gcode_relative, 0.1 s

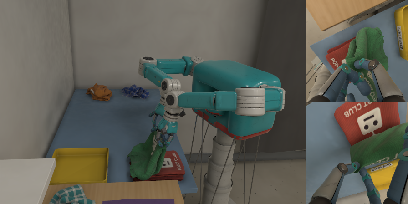R 425 -8 182, 19 -7 -98, 98 3 19, 1, tips 0 -2 122, 98 0 106, 0 13 125, -98 0 106. L 484 133 181, 19 -7 -98, 98 3 19, 3, tips 0 2 119, -17 0 79, 0 -14 126, -99 0 106. Base. Camera 990 983 786, -43 -82 -38, -89 45 4

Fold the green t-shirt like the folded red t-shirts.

T1 G91 G1 X-5.0 Y1.7 Z-5.7 A0.0 B0.0 C0.0 S0.0
T2 G91 G1 X-5.2 Y1.9 Z-5.5 A0.2 B0.2 C0.0 S0.0
